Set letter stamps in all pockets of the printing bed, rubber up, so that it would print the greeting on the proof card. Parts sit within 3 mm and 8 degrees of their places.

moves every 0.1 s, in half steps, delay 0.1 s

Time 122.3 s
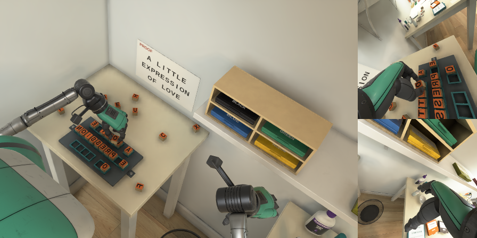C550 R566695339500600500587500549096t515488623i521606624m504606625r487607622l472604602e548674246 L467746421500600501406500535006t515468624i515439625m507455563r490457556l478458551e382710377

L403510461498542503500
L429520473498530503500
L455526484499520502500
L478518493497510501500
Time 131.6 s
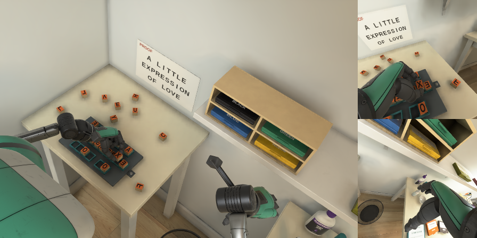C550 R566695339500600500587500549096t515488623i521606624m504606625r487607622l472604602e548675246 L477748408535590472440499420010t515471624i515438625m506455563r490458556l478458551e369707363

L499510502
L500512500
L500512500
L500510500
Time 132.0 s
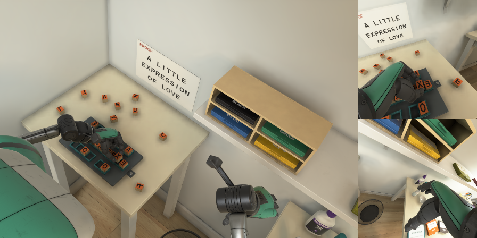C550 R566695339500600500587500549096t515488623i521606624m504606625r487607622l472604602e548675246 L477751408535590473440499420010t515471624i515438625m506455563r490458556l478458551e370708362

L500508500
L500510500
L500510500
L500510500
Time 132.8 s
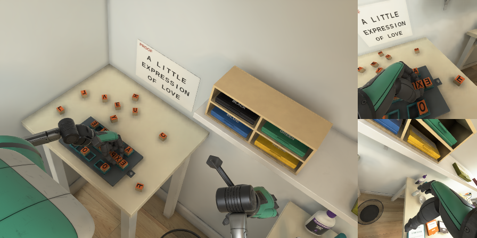C550 R566695339500600500587500549096t515488623i521606624m504606625r487607622l472604602e548674246 L477755408535589473440499420010t515471624i515438625m506455563r490458556l478458551e370708362

hold
L500500500t501490497i502510497
Lt500498500i500502500
Lt500501500i500499500
Lt500501500i500499500
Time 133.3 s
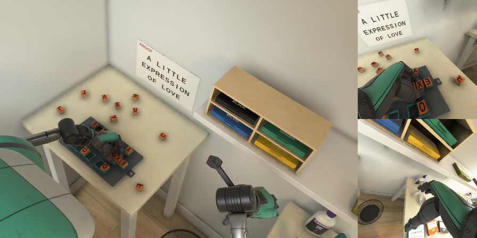C550 R566695339500600500587500549096t515488623i521606624m504606625r487607622l472604602e548675246 L477755408535590473440499420012t515473625i515436626m506455563r490458556l478458551e370708362

L500494500t500502500i500498500
L500488500t500502500i500498500
L500478500t500506500i500493500m500500502r500501502l500501501
L500472500500498500500i500493500m500502506r500503503l501503503
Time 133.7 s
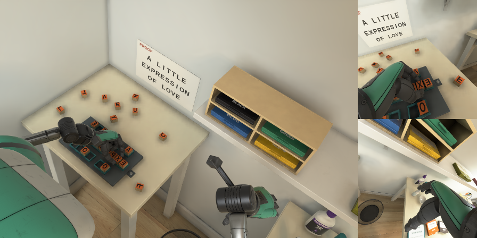C550 R566695339500600500587500549096t515488623i521606624m504606625r487607622l472604602e548675246 L477753409535590473440499420016t515475625i515433626m506455563r490458556l478458551e370708362

L498472511502494501500t500504500m500501504r500501506l500501504
L496478527506488506500t500501500m500500506r500501504l500501503
L494488552509476516500m500500506r500500503l501500506
L492494576511466522500r500500502
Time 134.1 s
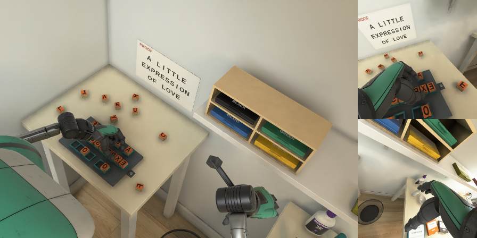C550 R566694339500600500587500549096t515488623i521606624m504606625r487607622l472604602e548675246 L476748412534591477445500416022t515479625i515428626m506456569r490460561l478460555e370708362

L490498597513456528500m500500502r500500502e546510557
L490498611514450533500m500500502r500500502
L490498619511446537500r500500502
L489498623507446539500r500500502
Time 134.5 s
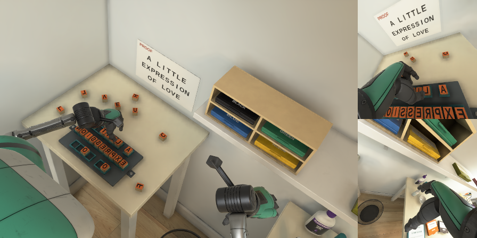C550 R566694339500600500587500549096t515488623i521606624m504606625r487607622l472604602e548674246 L474748433519598494475499403022t515479625i515428626m506456573r490460564l479461559e379711373

L490502626505446539500
L490506626502448540500r500500501
L490512614498452535500
L492516598496458531500
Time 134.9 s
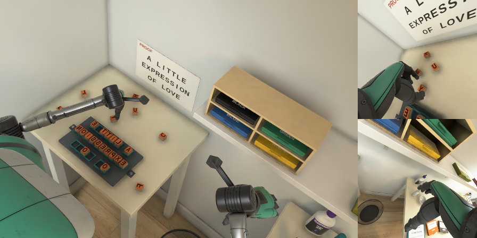C550 R566695339500600500587500549096t515488623i521606624m504606625r487607622l472604602e548674246 L470749459493600498512499401022t515479625i515428626m506456574r490460566l479460559e399708391

L495520569497470522500
L498518542498482513500
L499514519500492507500
hold
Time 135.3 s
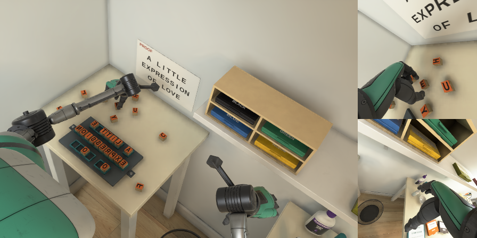C550 R566695339500600500587500549096t515488623i521606624m504606625r487607622l472604602e548674246 L469753472480598493532499405022t515479625i515428626m506456574r490460566l479460559e419706397

hold
hold
L500506500t500494500i500507500
L500514500
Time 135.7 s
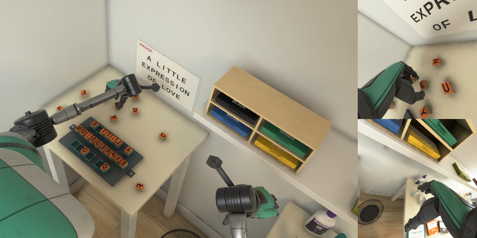C550 R566695339500600500587500549096t515488623i521606624m504606625r487607622l472604602e548674246 L469753472479598493532500405020t515478625i515429626m506456574r490460566l479460559e420706397

L500520500i500507500
L500518500t500495500i500508500
L500512500t500495500i500508500
L500508500t500499500i500504499
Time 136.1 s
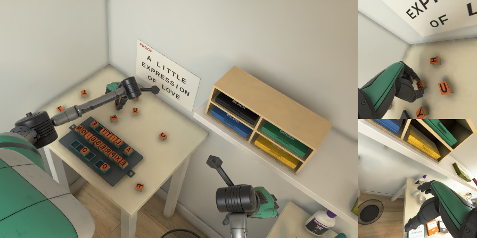C550 R566695339500600500587500549096t515488623i521606624m504606625r487607622l472604602e548674246 L469757472479598493532500405011t515473625i515437627m506456574r490460566l479460559e421707396

Lt501494498i501507497m500500499
Lt501488496i502512495m500500497r500500497l500500497
Lt502483495i503515495
L498498499i502514496m500500497r500500497
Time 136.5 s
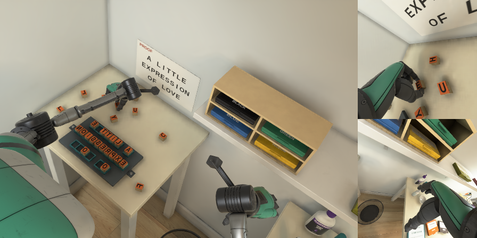C550 R566695339500600500587500549096t515488623i521606624m504606625r487607622l472604602e548675246 L469758472479598493532500405010t515472624i516438625m507456572r490460564l479460557e421707396

L498492499m500500497r500500497l501500498
L500486500m500500497l501499498
L500476500t501485496m500500497r500500497l501499498
L501468498500502500500m500500497r500500497l500500498
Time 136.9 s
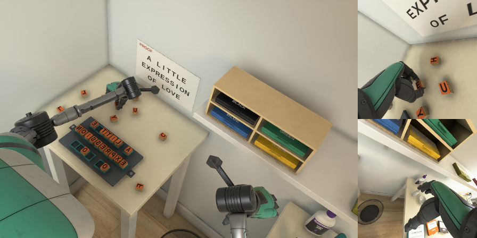C550 R566695339500600500587500549096t515488623i521606624m504606625r487607622l472604602e548674246 L469756472479598493532500405010t515472624i515438626m507456569r490460561l479460555e421707397

L497464493500510500500
L493464488498522499500m500500497r500499497l500500498
L486470481498542499500
L482476473500560500500m500500497l500499498
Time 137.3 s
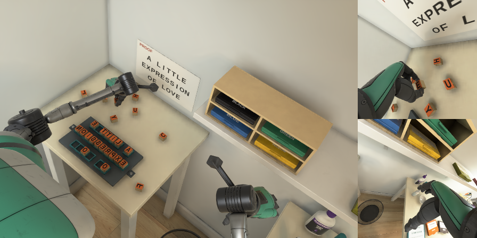C550 R566695339500600500587500549096t515488623i521606624m504606625r487607622l472604602e548674246 L468748470479598496516500401010t515472624i515438626m507456565r490459557l479460552e412705397

L480486462500576500500
L479494457498588499500m500499498r499499499l500499499e388478470
L475498454498594499500e395486455
L473498455498594499500e407488449
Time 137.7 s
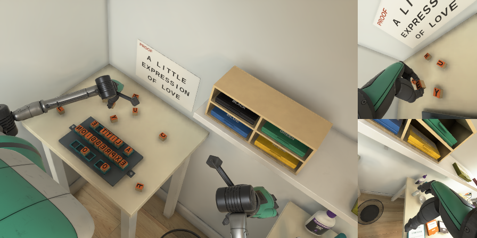C550 R566695339500600500587500549096t515488623i521606624m504606625r487607622l472604602e548675246 L463746462480598508458499409010t515472624i515438626m507455563r490459556l478459551e389700392

L471498457500594500500r500498499
L470500458500596500500
L470500458500596500500
L469500460498594499500
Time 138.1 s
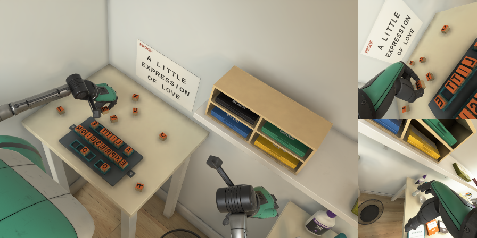C550 R566695339500600500587500549096t515488623i521606624m504606625r487607622l472604602e548674246 L459746455488598518414499449010t515472624i515438626m507455563r490457556l478458551e378697385

L469500460498594499500
L469502460498596499500
L469502460498596499500
L471500461497596501500
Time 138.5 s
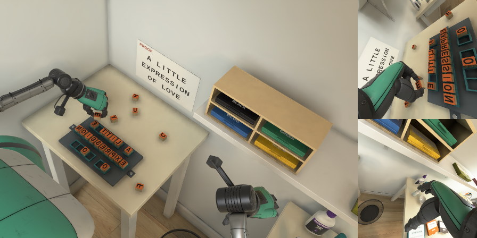C550 R566695339500600500587500549096t515488623i521606624m504606625r487607622l472604602e548674246 L453746445504598521403499523010t515472624i515438626m507455563r490457556l478458551e373694382

L471500461497596501500
L471502461497596501500
L471502461496596502500
L471502461496598502500e525458546
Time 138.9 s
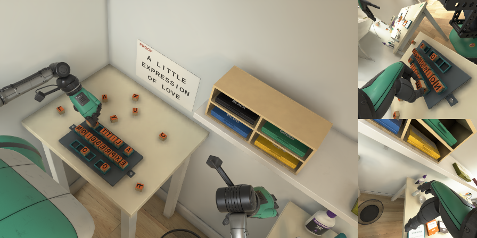C550 R566695339500600500587500549096t515488623i521606624m504606625r487607622l472604602e548674246 L448746437516598514439499579010t515472624i515438626m507455563r490457556l478458551e377691388

L470502463496598502500e525450546
L470502463498596503500e525456538
L471500464499596502500e525460534
L473500462499596502500e523460530
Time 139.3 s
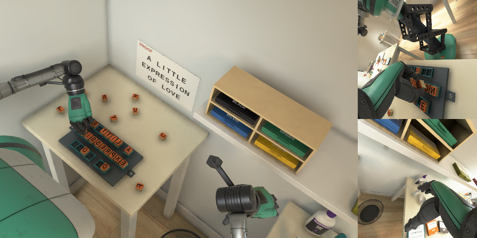C550 R566694339500600500587500549096t515488623i521606624m504606625r487607622l472604602e548675246 L443746430521598502494499600010t515472624i515438626m507455563r490457556l478458551e380684394

L475504466498588503500
L480506469499576502500
L486516478499556502500
L490524486499536502500
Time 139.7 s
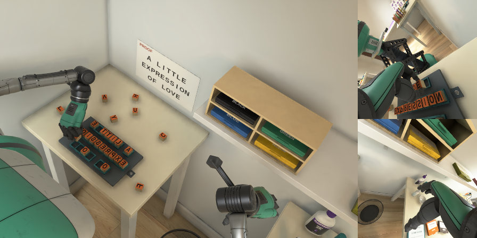C550 R566695339500600500587500549096t515488623i521606624m504606625r487607622l472604602e548675246 L438748422518598489554500584010t515472624i515438626m507455563r490457556l478458551e384677399

L493518496
L497508498500504500500
hold
hold
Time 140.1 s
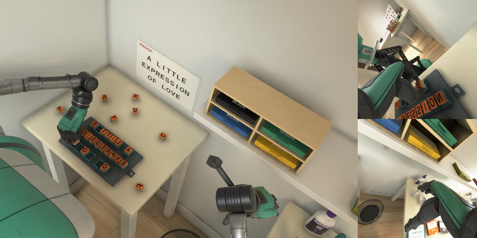C550 R566695339500600500587500549096t515488623i521606624m504606625r487607622l472604602e548675246 L437750421516598487560500580010t515472624i515438626m507455563r490457556l478458551e385676400

hold
L498502499500498500500
L499506497500494500500
L499510497
L499510497
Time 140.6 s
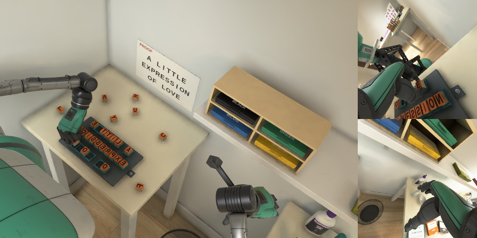C550 R566695339500600500587500549096t515488623i521606624m504606625r487607622l472604602e548675246 L437751421517598488558500581010t515472624i515438626m507455563r490457556l478458551e385677399

L498508499
L500508500
L500508500
L500510500
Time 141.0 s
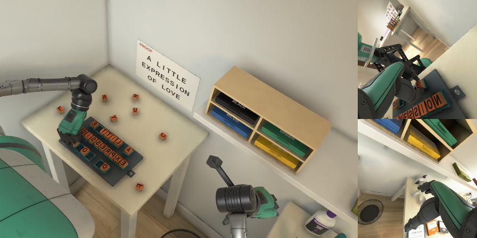C550 R566695339500600500587500549096t515488623i521606624m504606625r487607622l472604602e548675246 L437753421517598488558500581010t515472624i515438626m507455563r490457556l478458551e385677400

hold
hold
hold
L500500500t501492498i501508498
L500502500t500499500i500501500
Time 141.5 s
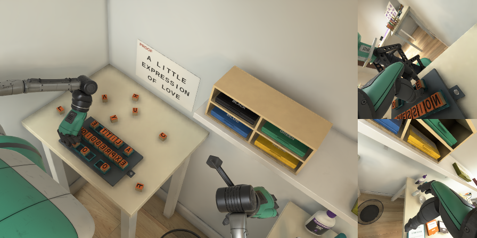C550 R566695339500600500587500549096t515488623i521606624m504606625r487607622l472604602e548675246 L437754421517598488558500581010t515472624i515438626m507455563r490457556l478458551e386676400

Lt500501500i500499500
L500498500t500502500i500499500
L500494500t500502500i500498500
L500488500t500502500i500497500
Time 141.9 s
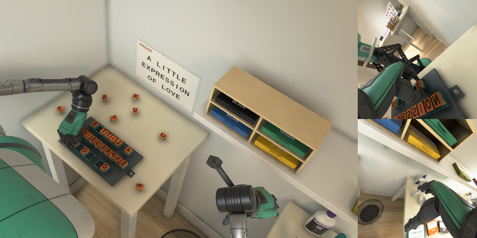C550 R566695339500600500587500549096t515488623i521606624m504606625r487607622l472604602e548675246 L437754421517598488558500581014t514474624i515436626m507455563r490457556l478458551e386676400

L498478499t501507500i500491500m500500502r500501502l500501502
L498472499500498500500t501505500i500492499m500502507r500502506l500502505
L501472503500490500500t501502500m500500506r500501505l500501504
L500478510500480500500m499500506r500501503
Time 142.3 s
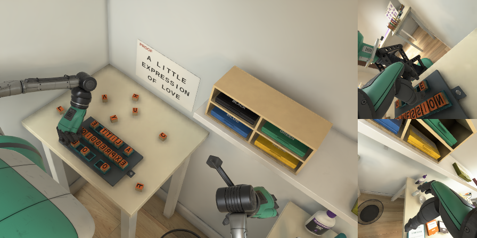C550 R566695339500600500587500549096t515488623i521606624m504606625r487607622l472604602e548675246 L437749421517598488556500583022t515479624i515428625m507456568r490459560l478460555e384678398

L499488519499462502500t500499500m499500505r500502504l500500502e491508492
L495496528499442502500m500501505e487514487
L495500535500424500500m500500502e481528478
L496500541501414498500i500501500m500500502r500500502l501500502e475536469
